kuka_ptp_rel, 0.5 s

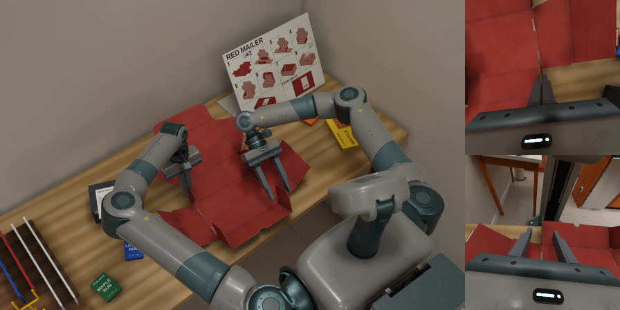R joints 87 25 -104 82 -44 103 -120, 465 -121 62, -82 5 -57, 6 100 0, 56. L joints 95 25 -104 83 104 -83 55, 646 124 48, -15 -2 -99, 0 100 -3, 2. Torso joints 622. Base. Camera -232 549 1413, 52 -36 -77, -57 -82 0

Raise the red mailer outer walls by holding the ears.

R: PTP_REL {A1 11.87, A2 6.37, A3 -3.08, A4 28.61, A5 -19.05, A6 -20.39, A7 42.19}
L: PTP_REL {A1 -0.58, A2 0.05, A3 -0.18, A4 0.03, A5 -0.53, A6 0.78, A7 -0.06}
L: GRIP(0.0)
SET_torso({t1 6.1})
